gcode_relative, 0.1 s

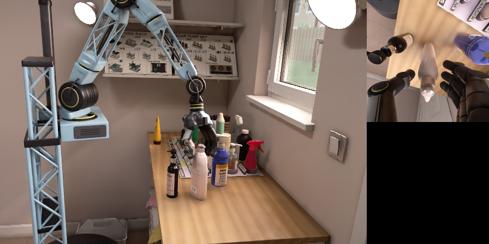R 505 -391 203, 3 -20 -98, 99 15 0, 64, tips 0 -44 175, 30 44 178, 0 44 178, -30 44 178. Camera -28 -1454 644, 38 89 -25, 92 -38 4

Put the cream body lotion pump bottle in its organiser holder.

G91 G1 X-0.4 Y-1.2 Z-8.7 A0.0 B0.0 C0.0 S65.7
